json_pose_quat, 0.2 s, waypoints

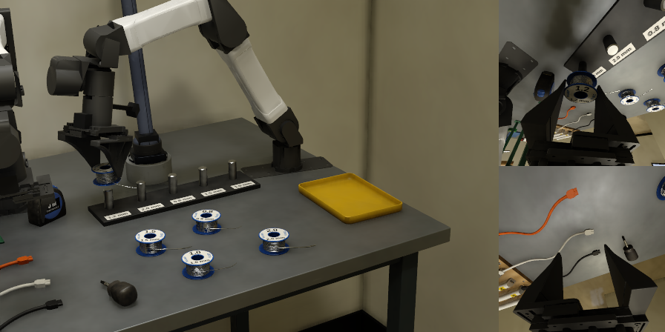R 398 -294 120, 1 6 -100, 1 100 6, 75. L 149 -108 89, 18 -18 -97, 76 65 2, 54. Camera 1683 -306 688, -89 28 -37, 31 95 -2
{"right": {"position": [0.398, -0.294, 0.120], "rotation": [0.003, 0.005, 1.000, 0.030], "gripper": 0.075}, "left": {"position": [0.149, -0.108, 0.089], "rotation": [0.121, 0.416, 0.900, -0.044], "gripper": 0.054}}

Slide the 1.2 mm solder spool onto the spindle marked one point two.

{"right": {"position": [0.399, -0.294, 0.120]}, "left": {"rotation": [0.122, 0.416, 0.900, -0.045], "gripper": 0.044}}
